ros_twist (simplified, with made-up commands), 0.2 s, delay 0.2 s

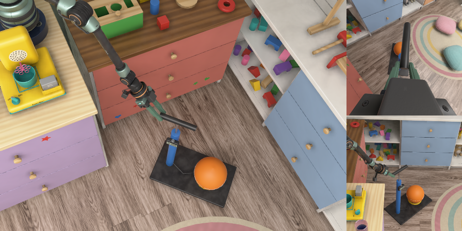R 479 370 547, 51 39 -77, 68 -73 8, 25. Camera 1046 34 1907, -36 25 -90, 44 89 7

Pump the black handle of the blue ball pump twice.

twist: {linear: {x: -0.003, y: 0.001, z: -0.109}, angular: {x: 0.00, y: 0.00, z: 0.00}}
gripper: {position: 0.000}
